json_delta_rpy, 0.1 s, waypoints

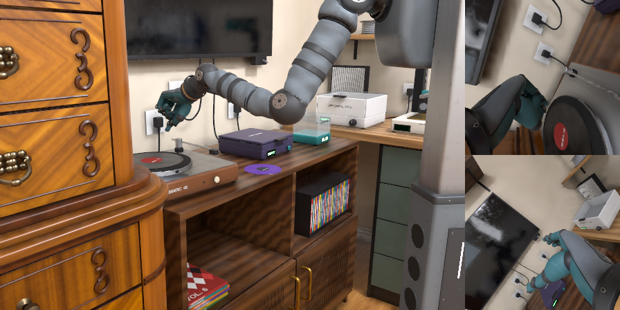R 513 -110 1181, 19 98 -2, 98 -19 1, 96, tips 15 -12 123, 21 106 124, 4 106 125, -13 107 122, -28 104 102. L 342 596 916, 7 47 -88, -93 -29 -23, 0, tips 21 -45 81, 17 -48 125, 6 -44 74, -10 -40 66, -23 -39 60. Camera -871 538 1140, 96 -10 -25, -10 -99 0

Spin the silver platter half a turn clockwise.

{"right": {"position": {"x": -0.3, "y": -0.8, "z": -0.7}, "rotation": {"roll": 0.1, "pitch": -0.1, "yaw": 0.0}}, "left": {"position": {"x": 6.5, "y": 8.9, "z": -2.5}, "rotation": {"roll": -3.6, "pitch": -4.9, "yaw": 5.8}, "thumb": {"thumb_x": -0.1, "thumb_y": 0.1, "thumb_z": 0.1}, "index": {"index_x": -0.3, "index_y": 0.1, "index_z": 0.2}, "middle": {"middle_x": 0.0, "middle_y": -0.1, "middle_z": 0.0}, "ring": {"ring_x": 0.0, "ring_y": 0.5, "ring_z": 0.5}, "little": {"little_x": 0.1, "little_y": 0.1, "little_z": 0.8}}}
